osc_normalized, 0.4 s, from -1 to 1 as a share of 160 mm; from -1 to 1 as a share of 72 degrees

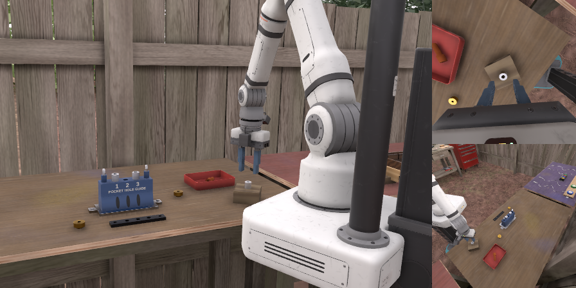R 424 -190 104, 0 0 -100, -99 -15 0, 39. Base. Camera -349 886 469, 63 -75 -21, -76 -65 3

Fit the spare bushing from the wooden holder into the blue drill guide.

[0.012, -0.022, -0.222, 0.000, 0.000, 0.007, 0.29, 0.000, 0.000, 0.000]
